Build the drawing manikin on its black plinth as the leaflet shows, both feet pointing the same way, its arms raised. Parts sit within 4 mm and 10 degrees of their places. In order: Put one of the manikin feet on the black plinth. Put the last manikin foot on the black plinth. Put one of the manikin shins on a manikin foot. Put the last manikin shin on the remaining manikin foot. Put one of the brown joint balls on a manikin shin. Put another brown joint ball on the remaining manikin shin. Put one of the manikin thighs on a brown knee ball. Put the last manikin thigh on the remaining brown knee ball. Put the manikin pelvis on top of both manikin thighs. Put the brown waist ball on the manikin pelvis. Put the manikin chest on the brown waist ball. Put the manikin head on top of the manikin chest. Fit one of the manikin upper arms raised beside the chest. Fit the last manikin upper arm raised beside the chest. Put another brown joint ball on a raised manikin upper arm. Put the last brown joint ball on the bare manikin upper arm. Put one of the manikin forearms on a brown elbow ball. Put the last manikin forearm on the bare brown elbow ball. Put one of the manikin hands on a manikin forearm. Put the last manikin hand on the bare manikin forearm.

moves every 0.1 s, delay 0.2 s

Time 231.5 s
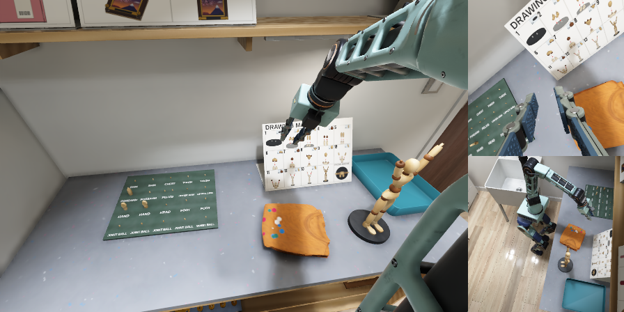C538 R540586384488588547596522483029e540502267 E503539

R447516506503495499500
R447516506503496499500e507503515
R446516507503495499500
R449516507503495499500
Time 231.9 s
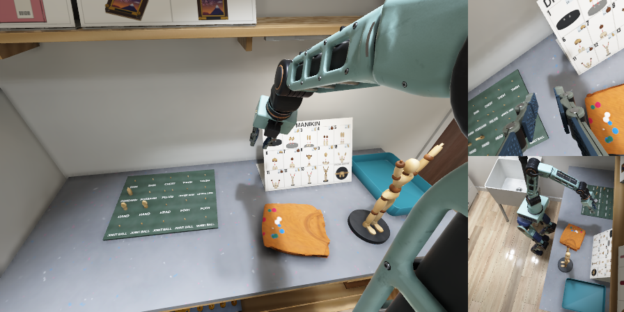C538 R517592386487586549597520491029e539502270 E503539

R448517506503495499500
R447518506503496498500
R448518506503496498500
R448520506503495499500
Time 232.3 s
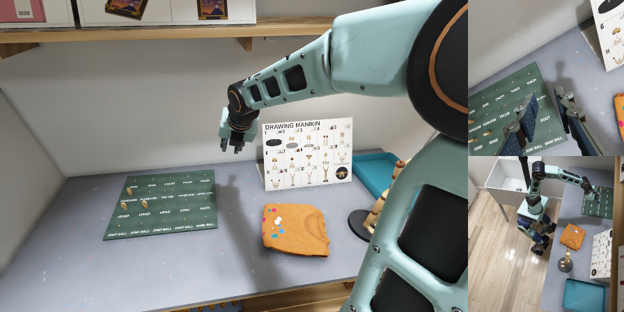C538 R494600389485584552598518498029e541504280 E503539

R450520506503496499500
R449520506503496498500
R449520506504496498500
R450521506504496499500e472517526
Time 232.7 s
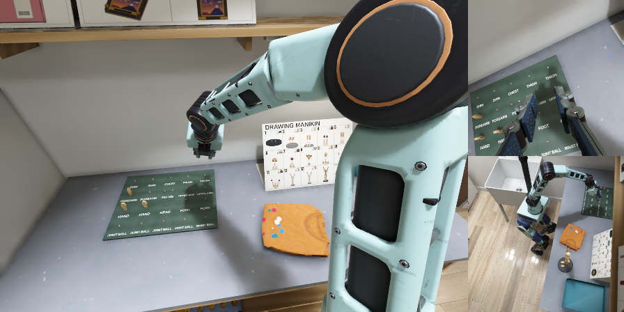C538 R471608391484583554599515505029e533508292 E503539

R451521506503496499500
R451521507503496498500
R450521507503496498500
R449521507504496498500
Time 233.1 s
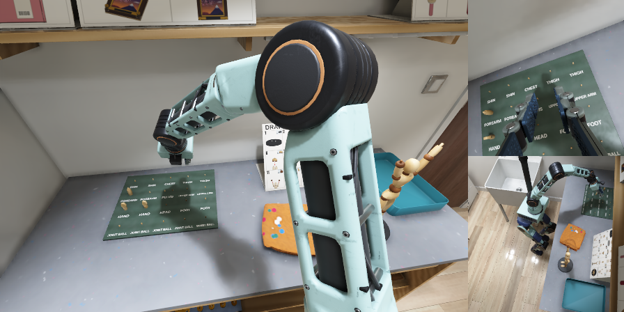C538 R449618394483581556598512512029e520516304 E503539

R451521507504496498500
R450521507504496498500
R451521507503496498500
R450521507503496498500e467537513
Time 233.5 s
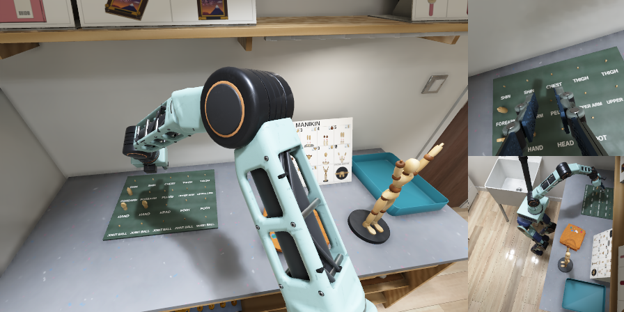C538 R426627396482579559598508519029e505527312 E503539

R451521508504496499500
R451523508504496499500
R453525507504496498500
R458530507503496498500
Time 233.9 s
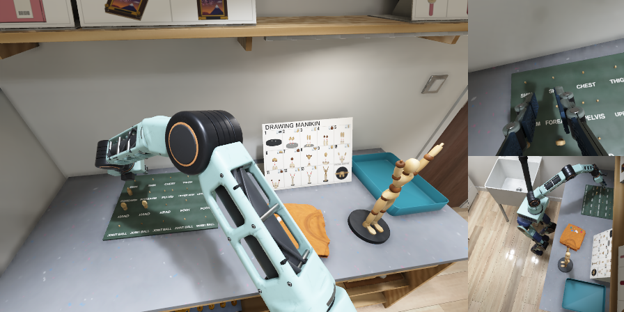C538 R404637398481577561597504525029e489543317 E503539

R465534506503497499500
R479530505503498500500
R491522503
R499510503
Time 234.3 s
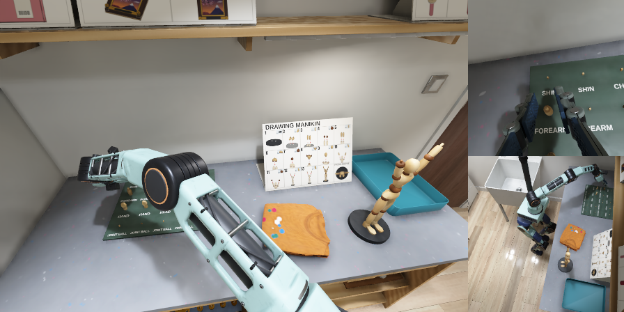C538 R387650400480575563596500529029e474565317 E503539

hold
hold
hold
hold
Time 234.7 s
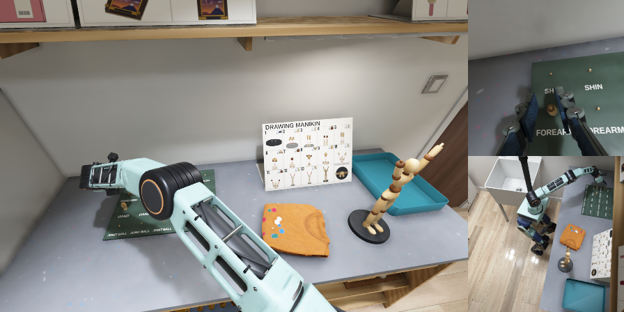C538 R386654400480574564595501530029e472570316 E503539

hold
hold
R500500501
hold
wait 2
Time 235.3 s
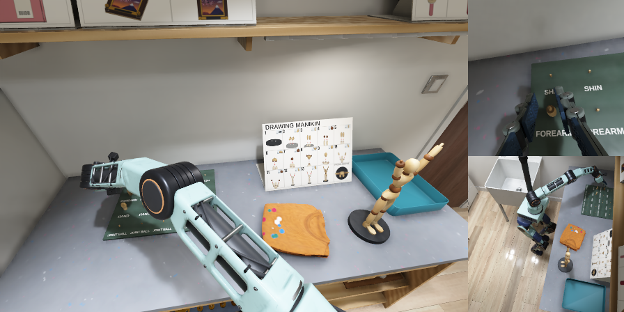C538 R386654401480574564595501530029e472570317 E503539

R501509500
R501518500
R500524500
R499523500
R500518500
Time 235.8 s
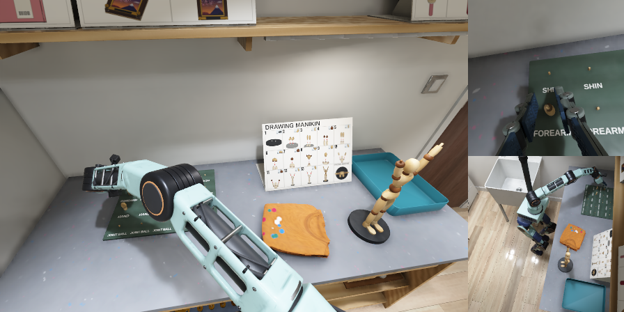C538 R386658401480574564595500530029e471572317 E503539

R500511500
R500504500
R500501500499500500500
R500500500
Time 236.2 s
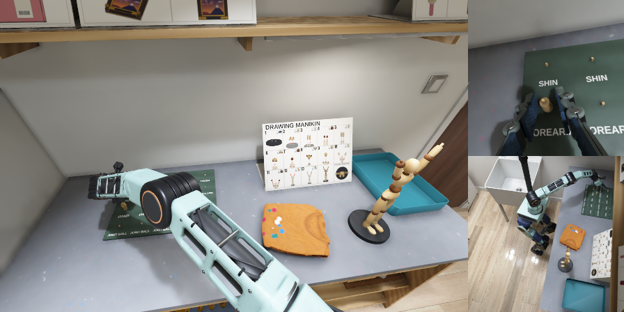C538 R386666401480574564595500530029e470578316 E503539

R500500500500500500471
hold
hold
hold
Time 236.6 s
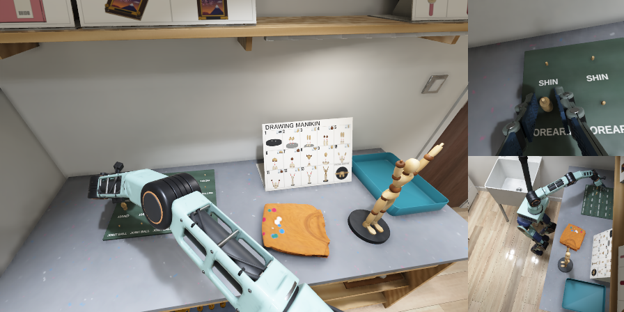C538 R386666401480575563596501530027e470578317 E503539

hold
hold
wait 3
Re496498495
R501501500e491497490
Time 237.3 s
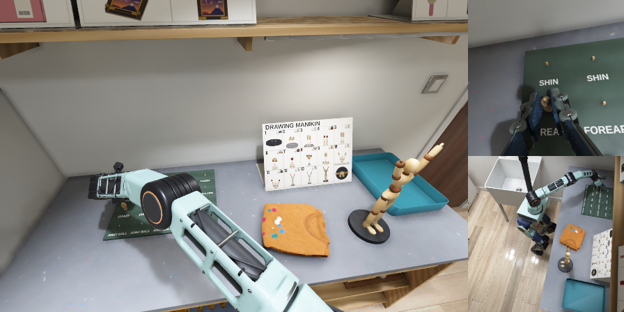C538 R386666401480575563595501530016e470578317 E503539

Re489497488
R501500501e489498488
R501500501500501499500e490500487
Re490502488
